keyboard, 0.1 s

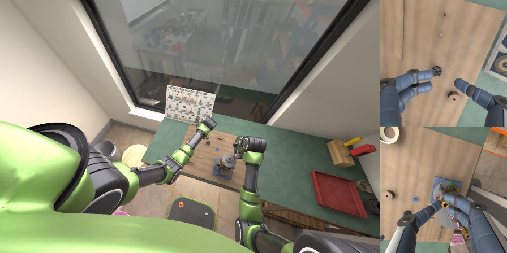R 283 740 300, 0 99 -10, 1 -10 -99, 2, tips 0 -11 144, 12 9 145, -12 8 146. L 121 838 505, 0 100 -3, 17 3 98, 35, tips 0 27 130, 12 -26 131, -12 -26 131. Base. Camera 947, 0 82 57, 100 0 0

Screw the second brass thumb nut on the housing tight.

R> x2 thumb 0 -6 2 index 0 3 2 middle 0 5 2 L> x1
